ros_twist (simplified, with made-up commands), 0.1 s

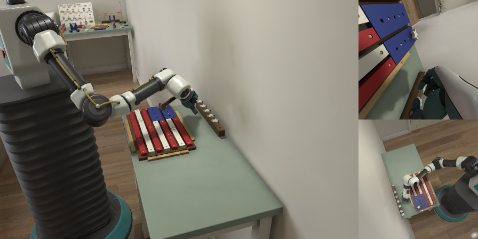R 518 -396 56, 54 -19 -82, 34 94 1, 11, tips 18 29 106, 18 65 108, 6 44 74, -10 41 65, -22 39 59. Base. Camera -209 -1294 663, 51 71 -49, 80 -60 -4

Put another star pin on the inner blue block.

twist: {linear: {x: 0.069, y: -0.222, z: -0.003}, angular: {x: -0.02, y: -0.03, z: -0.04}}
gripper: {position: 0.011}
thumb: {thumb_x: 0.000, thumb_y: 0.000, thumb_z: 0.000}
index: {index_x: 0.000, index_y: 0.000, index_z: 0.000}
middle: {middle_x: 0.000, middle_y: 0.000, middle_z: 0.000}
ring: {ring_x: 0.000, ring_y: 0.000, ring_z: 0.000}
little: {little_x: 0.000, little_y: 0.000, little_z: 0.000}
cmd_vel: {linear: {x: 0.000, y: 0.000}, angular: {z: 0.00}}
